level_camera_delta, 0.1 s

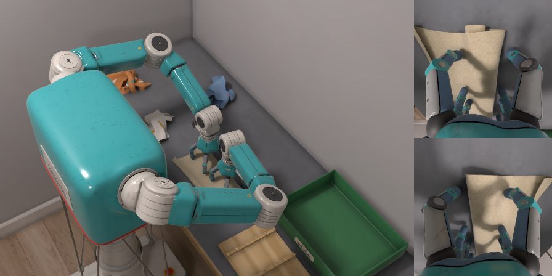R 102 1464 1060, -1 100 2, -98 -1 20, 97, tips 0 -57 124, 54 0 124, 0 54 124, -54 0 124. L 31 1462 1157, 0 100 -1, 20 1 98, 98, tips 0 57 124, 53 0 124, 0 -54 125, -54 0 124. Base. Camera 1484, 1 76 65, 100 -2 0

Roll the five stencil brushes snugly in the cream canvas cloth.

R501507501500499500510t500496499i507500499m500507499r494500499 L501507500500499500509t500504499i508500499m500494499r493500499 B500500500
